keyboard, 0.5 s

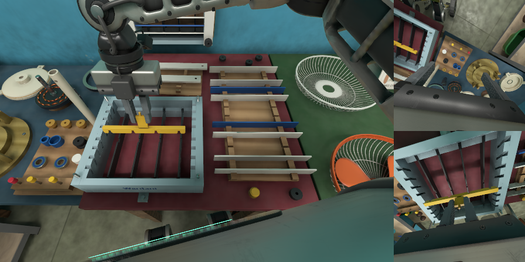R -127 317 241, -1 98 -21, 100 1 0, 21. L -410 164 142, 0 100 0, -97 0 -23, 110. Base. Head -13 57. Camera 441, 0 84 54, 100 0 0

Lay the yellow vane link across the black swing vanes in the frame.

R> f34 s2 x21
